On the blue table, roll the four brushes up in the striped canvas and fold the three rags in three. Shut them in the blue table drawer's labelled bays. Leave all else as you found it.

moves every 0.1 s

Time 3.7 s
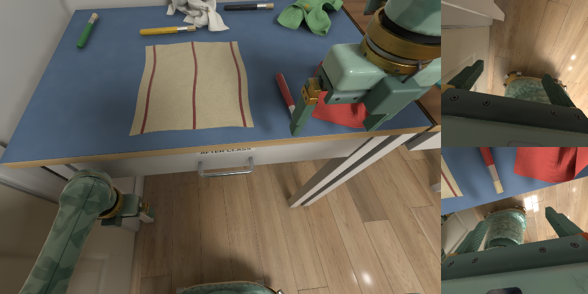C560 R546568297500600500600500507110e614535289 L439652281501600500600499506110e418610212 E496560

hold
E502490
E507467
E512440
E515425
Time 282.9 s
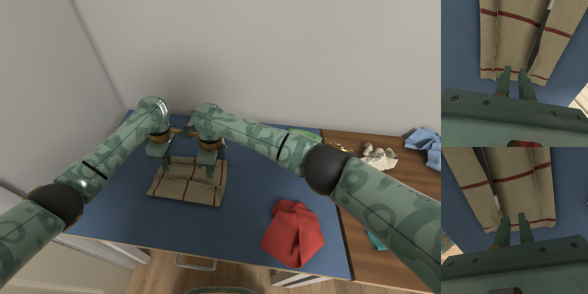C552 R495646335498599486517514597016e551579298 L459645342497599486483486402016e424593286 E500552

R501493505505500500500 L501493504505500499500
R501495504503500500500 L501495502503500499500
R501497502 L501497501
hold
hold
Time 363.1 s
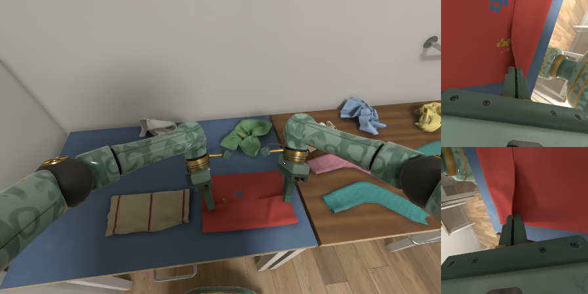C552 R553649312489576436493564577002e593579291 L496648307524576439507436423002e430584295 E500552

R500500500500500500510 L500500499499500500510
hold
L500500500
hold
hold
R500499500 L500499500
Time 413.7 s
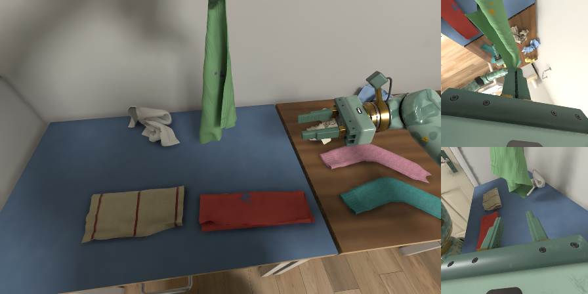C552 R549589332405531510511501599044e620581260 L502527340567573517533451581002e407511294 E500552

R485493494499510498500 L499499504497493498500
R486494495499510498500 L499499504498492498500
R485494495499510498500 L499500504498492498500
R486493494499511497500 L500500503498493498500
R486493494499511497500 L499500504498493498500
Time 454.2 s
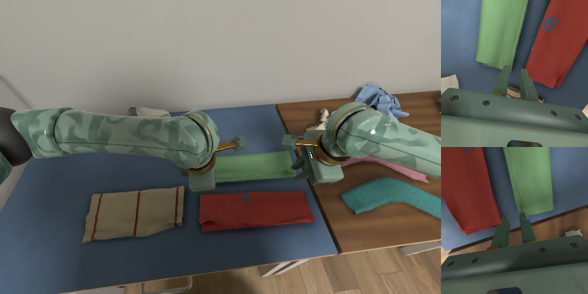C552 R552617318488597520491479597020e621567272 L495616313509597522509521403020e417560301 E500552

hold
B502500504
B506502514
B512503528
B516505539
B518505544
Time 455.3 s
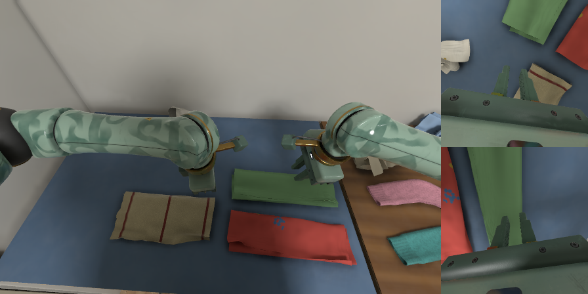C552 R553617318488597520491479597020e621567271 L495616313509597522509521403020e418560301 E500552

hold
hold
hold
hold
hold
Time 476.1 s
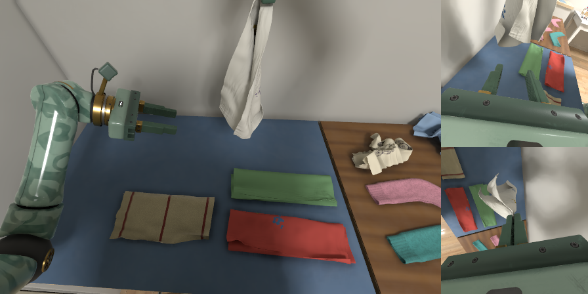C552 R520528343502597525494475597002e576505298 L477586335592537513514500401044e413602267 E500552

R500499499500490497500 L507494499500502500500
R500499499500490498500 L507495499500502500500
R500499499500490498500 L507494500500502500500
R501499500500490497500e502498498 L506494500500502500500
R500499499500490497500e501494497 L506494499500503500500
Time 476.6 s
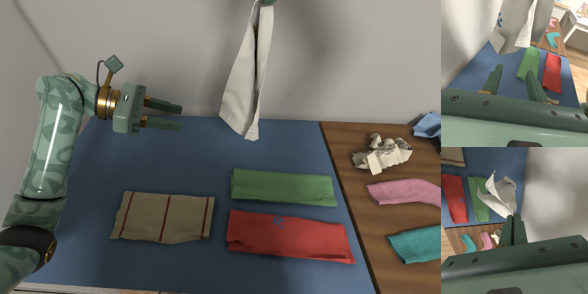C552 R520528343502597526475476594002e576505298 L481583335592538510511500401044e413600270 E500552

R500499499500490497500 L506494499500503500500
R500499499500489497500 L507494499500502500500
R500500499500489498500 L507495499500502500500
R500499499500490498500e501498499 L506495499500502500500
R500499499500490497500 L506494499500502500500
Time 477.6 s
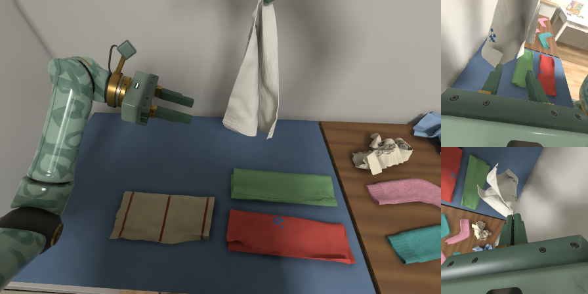C552 R520528343502597526439481577002e576505298 L488578335593538501501499400044e416596277 E500552

R500499499500495499500e501496498 L504497499500501500500
R500500499500497499500
hold
L500499499
hold
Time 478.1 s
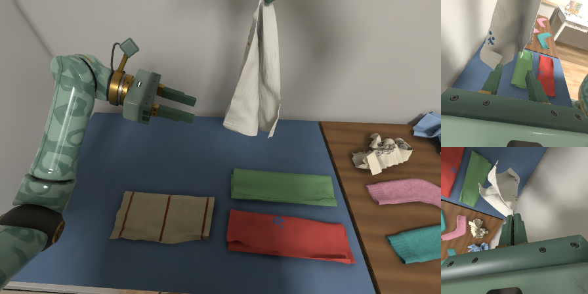C552 R520528343502597526435482574002e577504298 L489577335593538500500499400044e416596278 E500552

hold
hold
hold
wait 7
L504500498501501500492e506503501
L509501497501502499500
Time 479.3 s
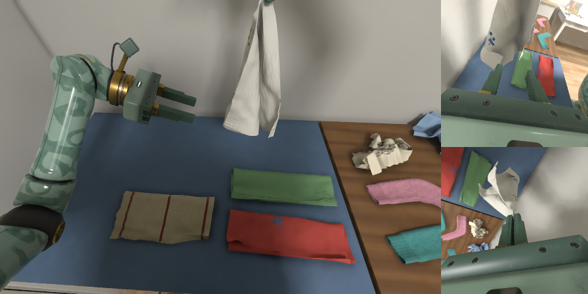C552 R520528342502597526435482574002e577504298 L489577334593538500500500400036e417596278 E500552

L514503496500502499500
L517503495500502499500
L519503494500503499500
L519504495500503499500
L520505496500502499500
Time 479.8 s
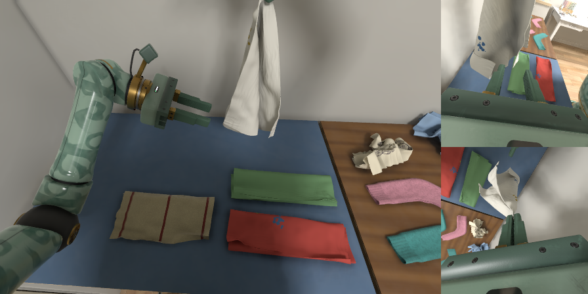C552 R520528342502597526435482574002e577504297 L498579332593536495495500400036e423598278 E500552

L519506497500502499500
L519506497500502499500e517504499
L518506497500502499500
L515505498
L511503499500501500500
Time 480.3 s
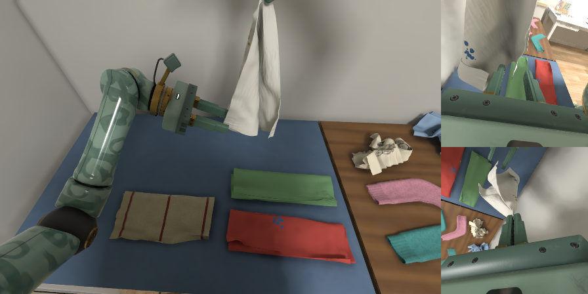C552 R520528343502597526435482574002e577504298 L507582331594534492492500400036e431600278 E500552

L505501499
hold
hold
hold
L500500500500500500496
hold
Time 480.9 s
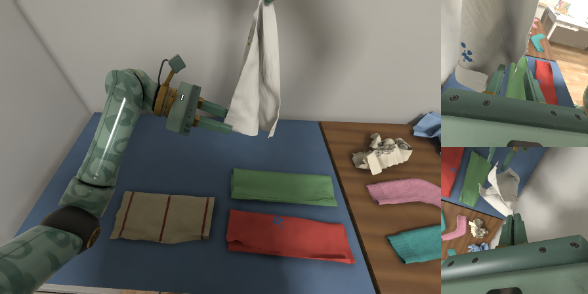C552 R520528343502597526435482574002e577504298 L509583331593535492491500400033e432600278 E500552

L500499499500500500496
hold
L500499499500500500496
hold
L500500500501500500496
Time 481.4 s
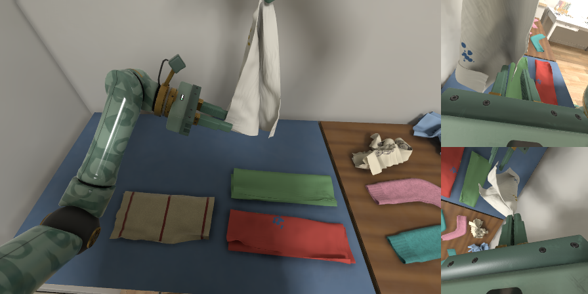C552 R520528343502597526435482574002e577504298 L509583331594534492491500400025e432600278 E500552

hold
L500499499500500500496
L500499499
L500500499500500500496
hold
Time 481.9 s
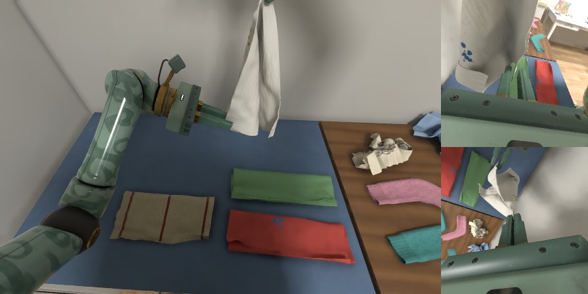C552 R520528343502597526435482574002e577504298 L509583331593535492491500400013e432600278 E500552

L500499500500500500497
hold
L500499499500500500497
hold
L500500499500500500497
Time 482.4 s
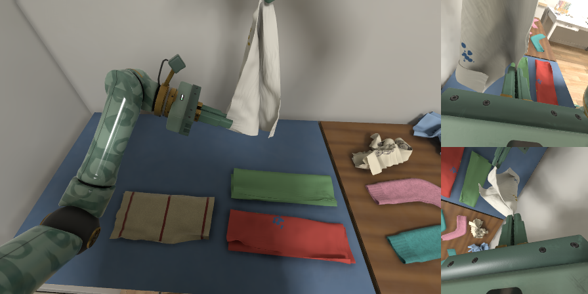C552 R520528343502597526435482574002e577504298 L509583331594534492491500400003e432600278 E500552

hold
hold
L500499500500500500506
hold
hold
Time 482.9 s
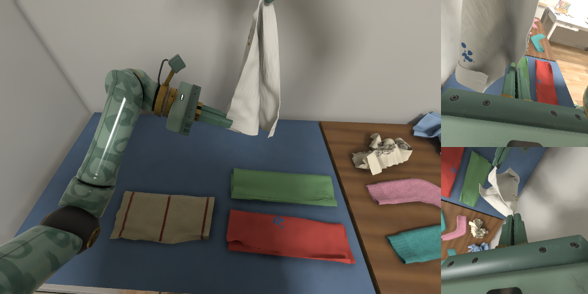C552 R520528343502597526435482574002e577504298 L509583331594534492491500400002e432600278 E500552

hold
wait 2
R499501500501501501500 L495499501501500502500
R497502501501503501500 L489498503502500504500
R496503502501506501500 L482496506502500506500
R495504502501507502500 L476495508502499508500
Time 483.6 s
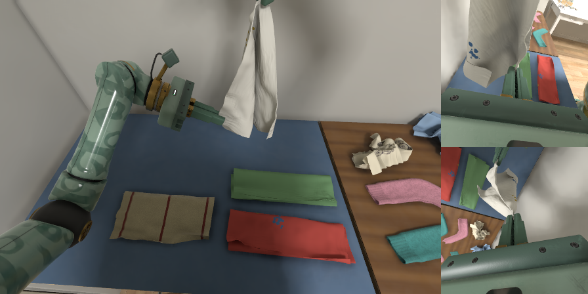C552 R519529343502596527440480578002e576504298 L503582333591541493491502400002e428598280 E500552

R495504501501507503500 L474495508503499509500e482486510
R495505502501508502500 L474495508503500510500e483486509
R495505502501508502500 L474495508503500510500
R494505502501508502500 L473495509503499509500
R494506502501507502500 L474494509503499509500
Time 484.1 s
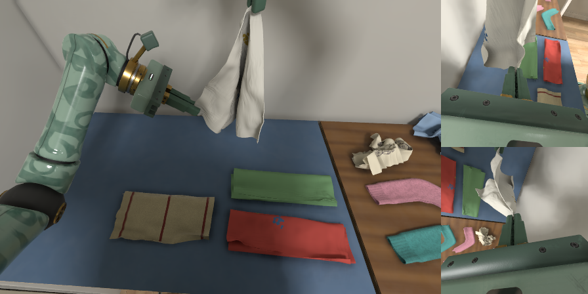C552 R516532345502596528453476585002e574505298 L489580338582556497492506400002e418589285 E500552

R494506502500507503500 L475493508503499510500
R494507502500508503500 L475493508504499511500
R494507503501508503500 L474492508504499511500
R494508503501507503500 L474491509505499511500
R493508502501507503500 L474491509505498511500e488482506
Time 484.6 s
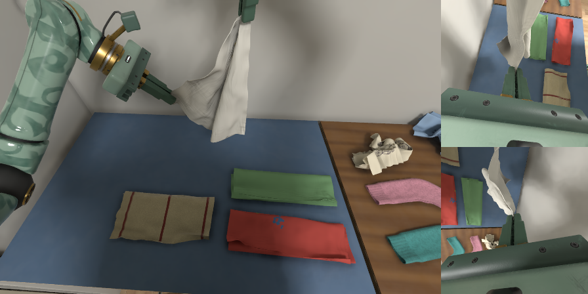C552 R513536346501596528467474590002e573507300 L475576343570572503492512401002e408578289 E500552

R493509502501507503500 L475491508505498511500e490482505
R493509503501507503500 L475490508505498511500e489481504
R493509503500507503500 L475489509505498511500e489479505
R494509503501507503500 L476489509504498512500e490479505
R494509503501507503500 L477487509505498512500
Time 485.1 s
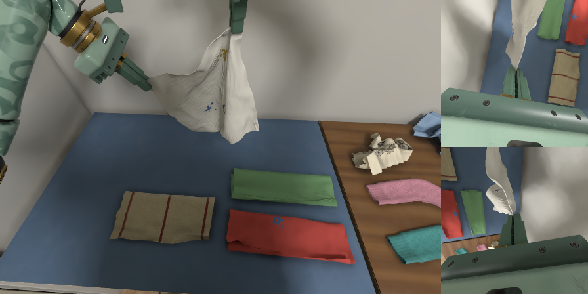C552 R509542348500596530480471594002e571509301 L462570348553584512492519402002e402568291 E500552

R494510503501507504500 L479485509505498512500
R493510503500507505500 L480483509505497513500
R493510504500507505500 L481481509505496513500
R494511505501507505500 L482480509505496514500
R493512504501507505500 L482479510505496514500
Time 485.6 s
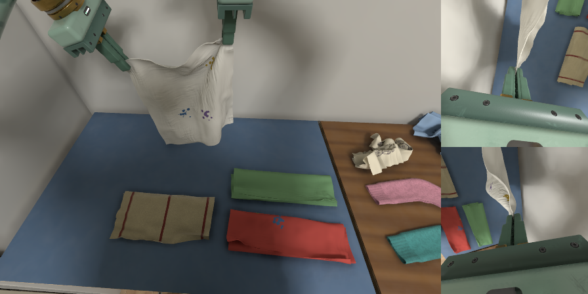C552 R506548351496595531495469595002e570513302 L451561353530593523493526404002e399555294 E500552

R494511504501507505500 L483478510505496514500
R494511504501507505500 L484479509504496513500
R495509503501506505500 L487482507504497511500
R496506502500504503500 L491487505503498508500e500483501
R498502501500502502500 L496493502e499489500
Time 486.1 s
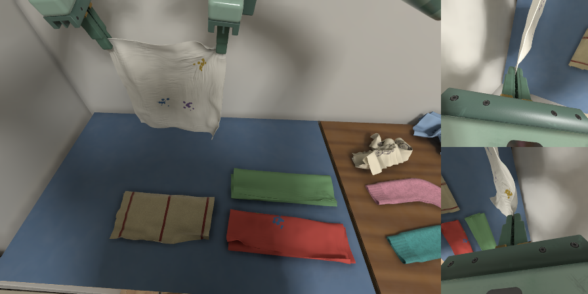C552 R503553353492594532508469595002e569517304 L444552358510595530492531405002e400542296 E500552

R499500500
R500500500500500500500 L500499499
hold
R500499499
hold
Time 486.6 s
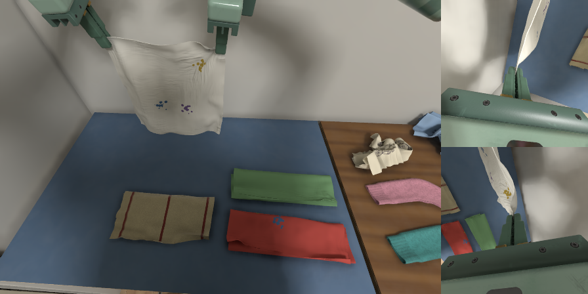C552 R503553353492594532508469595002e569517304 L444552358510595530492531405002e399541296 E500552

hold
hold
hold
hold
hold
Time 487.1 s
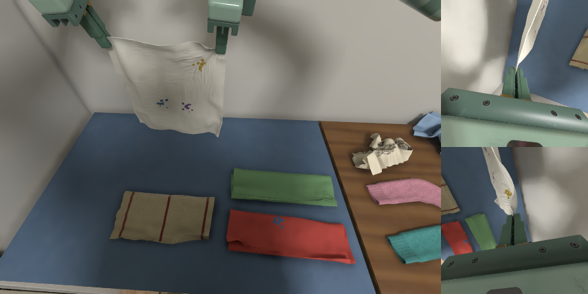C552 R503553353492594532508469595002e569517304 L444552358510595530492531405002e399541296 E500552

hold
hold
hold
hold
hold
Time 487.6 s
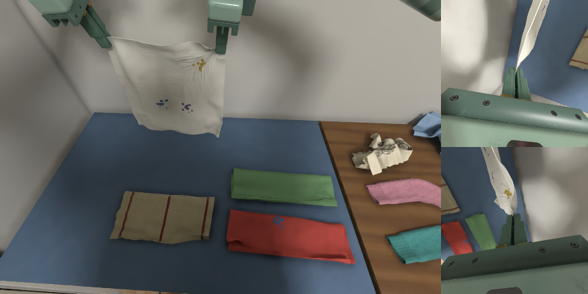C552 R503553353492594532508469595002e569517304 L444552358510595530492531405002e399541296 E500552

hold
hold
hold
hold
hold
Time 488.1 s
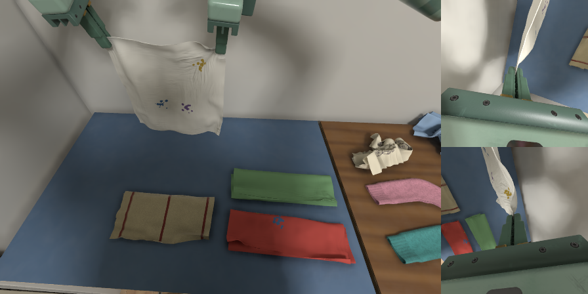C552 R503553353492594532508469595002e569517304 L444552358510595530492531405002e399541296 E500552

hold
hold
hold
hold
hold
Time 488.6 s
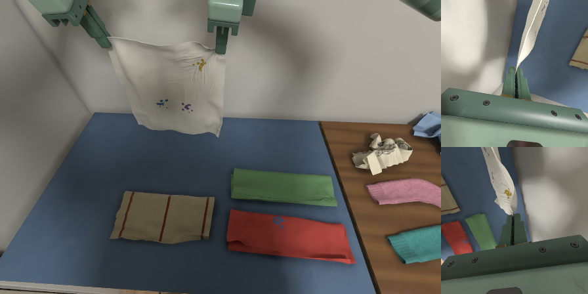C552 R503553353492594532508469595002e569517304 L444552358510595530492531405002e399541296 E500552

hold
hold
hold
hold
hold
